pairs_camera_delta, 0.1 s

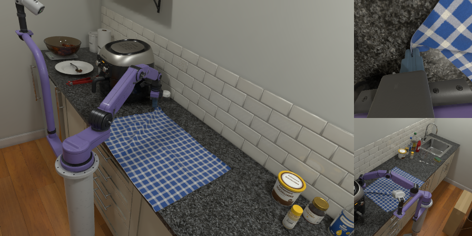R -142 -82 1575, -10 76 64, -12 63 -77, 2. Camera 809, 16 -83 -53

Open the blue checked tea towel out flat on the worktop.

position x=-5 y=-1 z=+3 rotation rx=-0.4 ry=-0.3 rz=+0.3 grip=-2
